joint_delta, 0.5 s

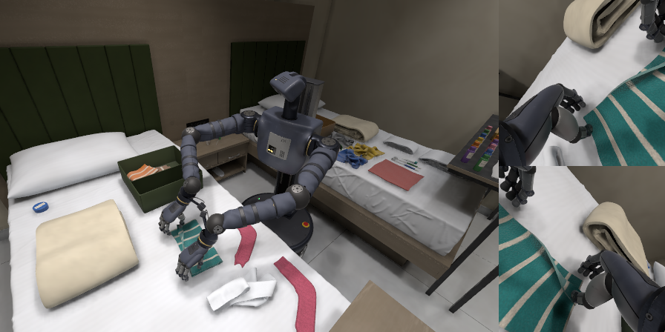R joints 84 28 -100 80 50 -68 74, 665 -158 609, -3 -8 -100, 98 -19 -2, 39, tips 15 20 124, 21 73 126, 4 74 125, -12 74 122, -28 75 109. L joints 81 8 -95 45 72 -45 18, 743 43 608, 3 9 -100, -90 43 1, 38, tips 15 -20 124, 21 -73 125, 4 -73 125, -12 -74 122, -28 -76 109. Torso joints 415. Base. Camera 1055 478 1437, -68 -47 -56, -60 79 7

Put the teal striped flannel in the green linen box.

R490509486536376505587499t500500500i500500500m500500500r500500500l500500500 L489542490569397591606500t500501500i500500500m500500500r500499500l500500500 B500500500
